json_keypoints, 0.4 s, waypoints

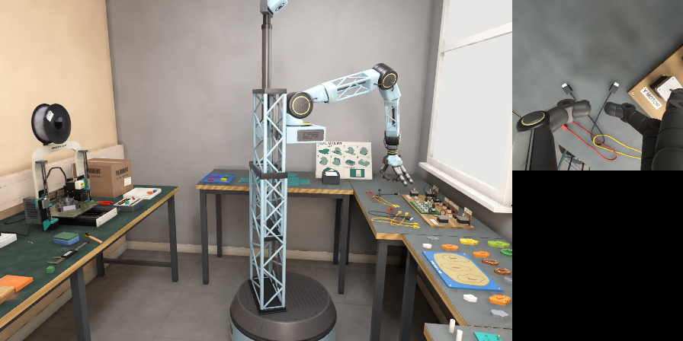R 772 216 88, 8 5 -100, 40 -91 -2, 20, tips 0 -23 158, 30 122 159, 0 21 160, -30 122 159. Base. Camera -506 -1774 635, 19 96 -21, 98 -19 0
{"arm": {"points": [763.2, 209.5, 207.3, 764.2, 234.1, 88.1, 780.5, 197.4, 87.4], "thumb": [0.0, -22.8, 157.7], "index": [30.3, 122.5, 159.0], "middle": [0.0, 20.7, 160.3], "ring": [-30.3, 122.4, 159.1]}, "base": [0.0, 0.0, 0.000]}

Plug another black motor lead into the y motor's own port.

{"arm": {"points": [771.4, 188.4, 170.4, 794.5, 202.0, 51.6, 794.5, 161.0, 54.1], "thumb": [0.0, -22.7, 157.8], "index": [30.3, 124.5, 157.4], "middle": [0.0, 20.8, 160.2], "ring": [-30.3, 124.1, 158.0]}}
